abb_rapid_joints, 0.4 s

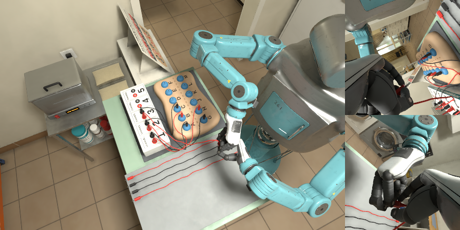R joints 112 32 -83 117 69 -72 26, 483 -42 1131, 36 -18 -92, 53 85 4, 9, tips 16 29 124, 15 63 126, 6 43 74. L joints 59 16 -34 98 97 -75 -114, 484 -49 1105, 48 -78 -39, 85 52 2, 1, tips 19 -34 106, 19 -56 107, 7 -45 63. Torso joints 302. Base. Camera 757 87 1896, -22 -39 -89, -83 56 -3
T_ROB_R: MoveAbsJ [111.5,32.3,-83.4,117.5,69.2,-71.9,25.7], vmax, fine, tool0;
T_ROB_R: g_MoveTo 9.3;
T_ROB_R: Set_thumb [15.5,28.9,124.3];
T_ROB_R: Set_index [15.3,63.1,125.8];
T_ROB_R: Set_middle [6.3,43.3,74.2];
T_ROB_L: MoveAbsJ [59.3,15.7,-34.3,97.7,97.3,-74.6,-114.4], vmax, fine, tool0;
T_ROB_L: g_MoveTo 1.3;
T_ROB_L: Set_thumb [18.8,-34.1,106.2];
T_ROB_L: Set_index [18.8,-56.1,106.5];
T_ROB_L: Set_middle [6.7,-44.7,62.6];
Set_torso [302.1];
Set_base [0.0,0.0,0.0];

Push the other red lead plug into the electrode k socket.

T_ROB_R: MoveAbsJ [111.5,32.1,-83.4,117.3,69.5,-72.0,25.5], vmax, fine, tool0;
T_ROB_R: g_MoveTo 1.2;
T_ROB_R: Set_thumb [15.6,34.9,124.3];
T_ROB_R: Set_index [15.9,58.0,125.1];
T_ROB_R: Set_middle [6.3,43.3,74.5];
T_ROB_L: g_MoveTo 0.0;
T_ROB_L: Set_thumb [19.0,-43.3,101.3];
T_ROB_L: Set_index [21.3,-46.6,100.3];
T_ROB_L: Set_middle [6.8,-44.8,62.5];
